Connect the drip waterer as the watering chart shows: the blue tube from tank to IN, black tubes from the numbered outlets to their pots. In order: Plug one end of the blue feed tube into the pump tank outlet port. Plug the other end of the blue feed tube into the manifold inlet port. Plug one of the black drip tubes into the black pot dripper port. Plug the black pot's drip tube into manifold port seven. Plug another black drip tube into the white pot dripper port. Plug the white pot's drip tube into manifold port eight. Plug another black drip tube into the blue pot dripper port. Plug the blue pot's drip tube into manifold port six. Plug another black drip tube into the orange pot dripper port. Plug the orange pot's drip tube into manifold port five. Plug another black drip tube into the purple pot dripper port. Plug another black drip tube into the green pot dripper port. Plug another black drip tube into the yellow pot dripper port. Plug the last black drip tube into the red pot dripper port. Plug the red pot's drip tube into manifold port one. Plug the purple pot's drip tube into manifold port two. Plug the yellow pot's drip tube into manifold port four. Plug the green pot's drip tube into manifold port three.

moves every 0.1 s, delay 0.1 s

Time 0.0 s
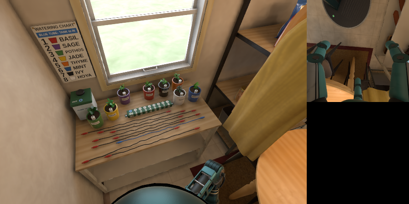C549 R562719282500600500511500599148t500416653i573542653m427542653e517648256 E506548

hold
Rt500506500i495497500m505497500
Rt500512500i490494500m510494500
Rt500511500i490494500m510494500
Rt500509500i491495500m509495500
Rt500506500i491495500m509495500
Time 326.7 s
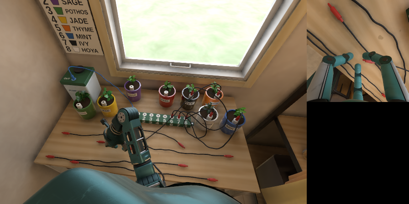C552 R461677323500600500596500528029t500478652i519511652m480511653e499643270 E541552

R500500501500501500500
hold
hold
hold
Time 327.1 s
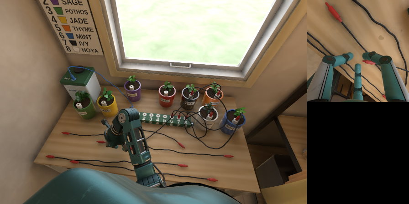C552 R461678323500600500596500528029t500478652i519511652m480511653e499643269 E541552

R500502500t500505500i496498500m504497500
R500505500
R500509499t500505500i496498500m504497500
R500511499t500505500i496498500m505497500
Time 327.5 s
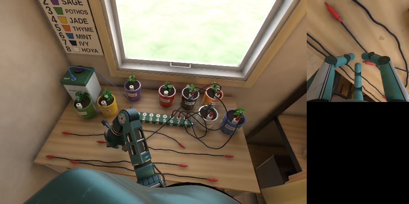C552 R461680323500600500596500527021t500482652i517510652m484510653e499643269 E541552

R500512499t500505500i496498500m505497500
R500511500t500505500i496498500m505497500
R500509500t500505500i496498500m505497500
R500507500t500505500i496498500m505497500
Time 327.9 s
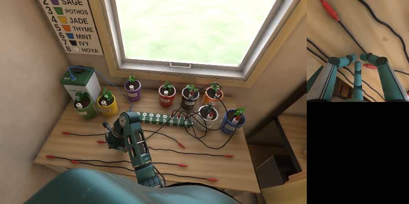C552 R461684323500600500596500527010t500488652i513507652m489506653e500644268 E541552

R500505500t500505500i496498500m505497500
R500503500t500505500i496497500m505497499
R501502503t500504500i496497500
R503501506i495497500m504498499
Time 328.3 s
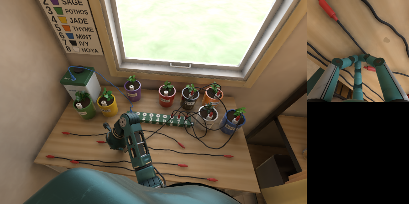C552 R461686323500600500596500527001t500492653i509505653m493504653e500644267 E541552

R506500511t500504498i496498498m505497497
R508500514t500506497i494497496m508496496
R511500518
R512499520t500518490i480489486m522487485
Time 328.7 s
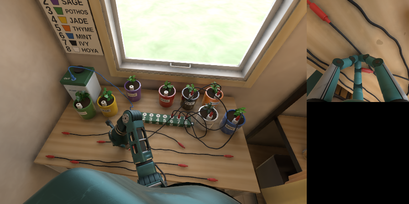C552 R464687328500600500596500527000t500493653i507504653m493504653e500643270 E541552

R512499521t500529480i468481471m534480469
R512500521t500534473i462478460m540477457
R511500519500500500500t500534473i463478461m540477458
R509500516
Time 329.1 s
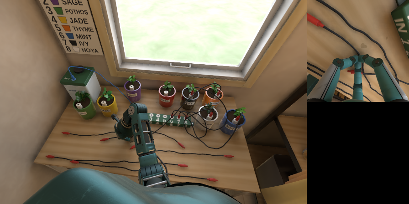C552 R469686336500600500596500527000t500494653i505503651m495503653e501640277 E541552

R507500513
R505500508
R501498502
R498496496
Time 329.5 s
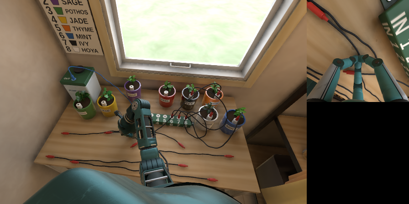C552 R471686341500600500596500528000t500495653i505503651m495503653e501638282 E541552

R496489492
R495481491
R495471491
R495465490
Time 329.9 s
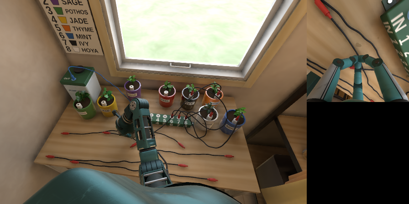C552 R469680338500600500596500528000t500495653i505503651m495503653e501639280 E541552

R494463492t500531476i466480465m537479462
R496475495t500525481i472484474m531482471
R498489498t500519487i478487482m524486480
Rt500513491i486492489m517490487
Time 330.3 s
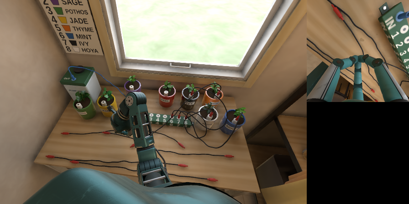C552 R468668335500600500596500527000t500494652i506503651m495503653e499638281 E541552

Rt500506496i494496496m508495494
Rt500502498i499499499m503498498
Rt500502498
R500500498
R499502495
R501510494
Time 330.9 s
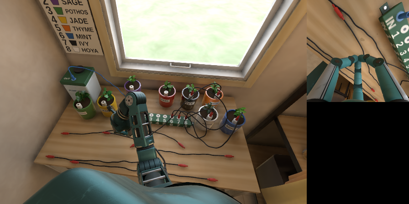C552 R468668335500600500596500527000t500492652i507504652m493504653e499638281 E541552

R502520495
R503527495
R503530495
R503526496
